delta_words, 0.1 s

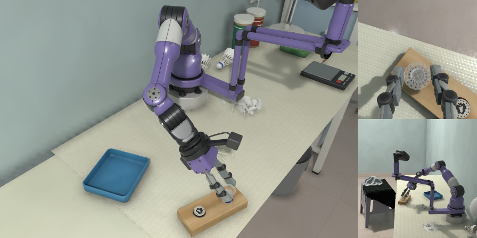R 110 547 449, 58 78 -22, -35 -1 -94, 34. Camera 1357, 0 62 79, 100 -1 0

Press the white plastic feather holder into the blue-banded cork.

R down 1 close 6
